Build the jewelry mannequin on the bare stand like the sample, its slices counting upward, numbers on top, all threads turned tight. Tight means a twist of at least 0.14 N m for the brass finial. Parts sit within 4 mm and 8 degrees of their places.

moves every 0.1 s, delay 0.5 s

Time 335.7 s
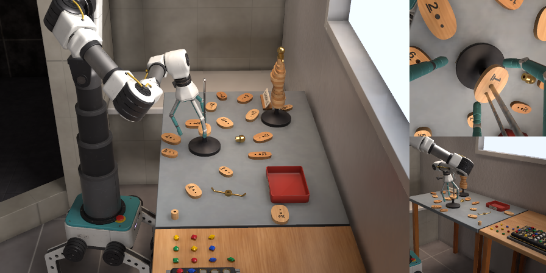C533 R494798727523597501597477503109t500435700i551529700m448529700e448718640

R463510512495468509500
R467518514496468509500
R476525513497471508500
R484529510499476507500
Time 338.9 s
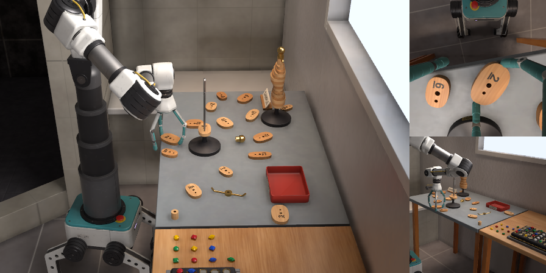C533 R465816734500600500563500578097t500438700i546523699m454523699e453721647

R499493501
R500485501
R503471500500504500500
R506458499500508500500
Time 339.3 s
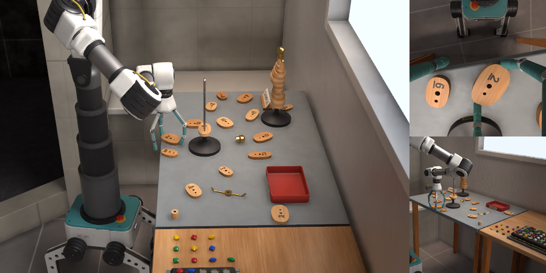C533 R465816734500600500563500578098t500438700i545524700m454526700e453721647

R509445498500513500500e507473490
R512435497499517500500
R514430497499521501500
R516428497500523501500
R516428497500524500500
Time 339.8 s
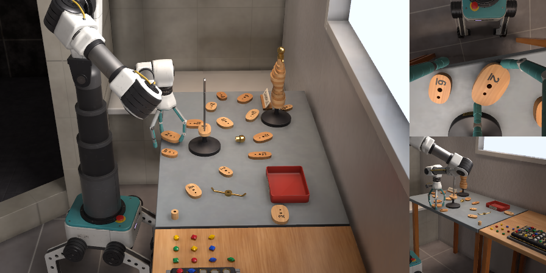C533 R466810734500600500565500576098t500438700i545524700m454526700e454718645

R515428498500525500500e509459495
R512428501499525500500
R511428502499525501500
R512430502500524501500
